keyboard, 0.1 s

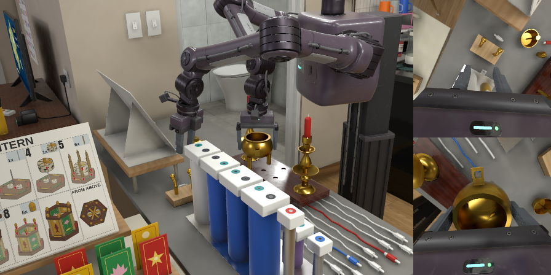R 143 577 1253, 0 100 0, -99 0 11, 108. L -97 522 1156, -14 98 10, 58 0 82, 44. Base. Camera 733, -2 39 92, 100 5 0

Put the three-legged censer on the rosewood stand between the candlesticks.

R> d6 f2 w1 q3 x10
